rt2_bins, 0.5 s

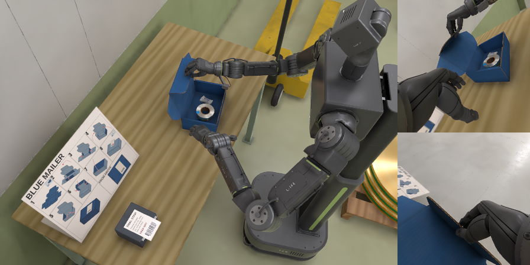R 605 -170 235, 81 15 -56, 54 16 82, 0, tips 13 32 104, 18 44 106, 4 44 104, -11 41 103, -22 40 91. L 494 71 137, 14 -15 -98, -66 72 -21, 60, tips 13 -3 104, 17 -76 105, 3 -75 105, -11 -76 102, -23 -75 92. Base. Camera 361 819 1328, 11 -54 -83, -98 -20 1

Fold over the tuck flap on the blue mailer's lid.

0 119 125 107 128 140 128 255 127 109 136 130 143 134 129 134 130 127 133 130 128 128 128 128 128 128 128 128 128 0 128 141 126 128 115 126 128 114 126 128 117 127 128 118 123 128 128 128
